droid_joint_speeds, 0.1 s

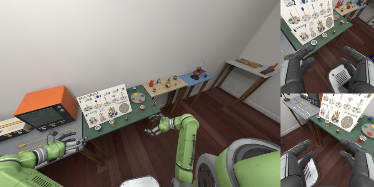R joints 24 -12 9 128 108 -137 84, 415 -128 1019, 38 70 -60, 87 -49 -1, 76, tips 18 -50 147, 18 43 147, -18 43 147, -18 -42 147. L joints 57 -48 73 96 114 -148 96, 371 303 1068, 60 -44 -67, -46 -87 17, 76, tips 18 50 147, 18 -42 147, -18 -42 147, -18 42 147. Torso joints 770. Base. Camera 110 -12 1622, 72 -11 -69, -16 -99 0

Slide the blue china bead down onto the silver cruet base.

[0.00, -0.02, 0.00, 0.03, 0.01, -0.01, 0.01, 0.50, 0.000, 0.035, 0.001, 0.000, 0.041, 0.000, 0.000, 0.041, 0.000, 0.000, -0.030, 0.000, 0.03, -0.02, 0.02, -0.01, 0.04, -0.03, 0.00, 0.54, 0.000, -0.029, 0.000, 0.000, 0.033, 0.000, 0.000, 0.033, 0.000, 0.000, -0.033, 0.000, 0.000, 0.000, 0.000, 0.00]
